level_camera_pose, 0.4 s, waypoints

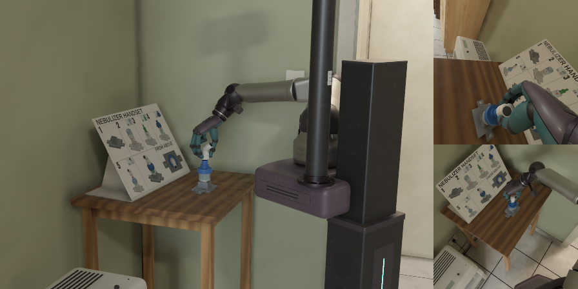R -37 461 1970, -1 100 -1, -94 -1 -35, 20, tips 15 28 124, 24 61 126, 6 63 125, -10 43 55, -22 42 50. Camera 589, 0 21 98, 100 -1 0
R491615742499600499406499465020t500500500i500500500m500500500r500500500l500500500

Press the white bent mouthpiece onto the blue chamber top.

R491616742499600499407498463004t503532488i497482493m500485494r500499500
